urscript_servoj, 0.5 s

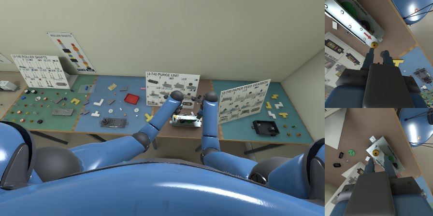R joints 5 9 95 0 -105 113, 489 -251 949, 0 1 -100, -89 46 1, 30. L joints -34 23 76 0 -99 -113, 490 -60 948, 0 1 -100, -55 84 1, 30. Torso joints 817. Base. Camera 97 3 1726, 50 2 -87, 5 -100 0
servoj([0.0893, 0.1597, 1.6629, 0.0052, -1.8258, 1.9657]) # right
rq_move(173) # right
servoj([-0.5948, 0.3989, 1.3199, -0.0043, -1.7229, -1.9650]) # left
rq_move(174) # left
set_torso([0.817])
set_base([0.000, 0.000, 0.0000])

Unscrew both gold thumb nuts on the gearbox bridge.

servoj([0.1209, 0.1536, 1.5724, -0.0045, -1.7279, 1.9941]) # right
servoj([-0.6181, 0.4297, 1.1760, 0.0038, -1.6037, -1.9967]) # left
set_base([0.000, 0.000, 0.0002])
